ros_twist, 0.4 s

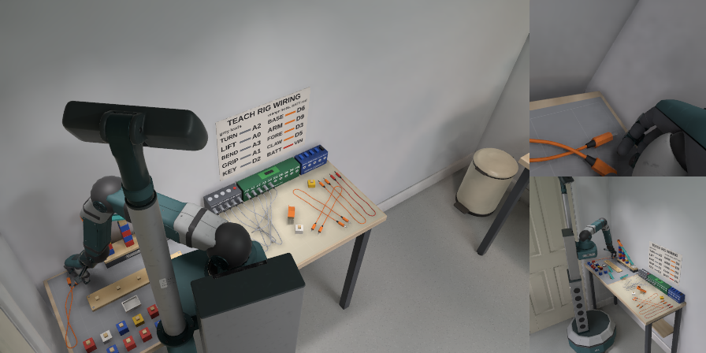R 438 460 12, -7 10 -99, 78 63 1, 13, tips 17 27 106, 18 67 108, 6 43 74. Base. Camera -613 160 1449, 66 -24 -71, -34 -94 1

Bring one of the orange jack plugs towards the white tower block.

twist: {linear: {x: -0.005, y: 0.003, z: -0.014}, angular: {x: 0.00, y: 0.00, z: 0.00}}
gripper: {position: 0.010}
thumb: {thumb_x: 0.001, thumb_y: 0.009, thumb_z: 0.002}
index: {index_x: 0.002, index_y: -0.008, index_z: 0.000}
middle: {middle_x: 0.000, middle_y: 0.000, middle_z: 0.000}
cmd_vel: {linear: {x: 0.000, y: 0.000}, angular: {z: 0.000}}
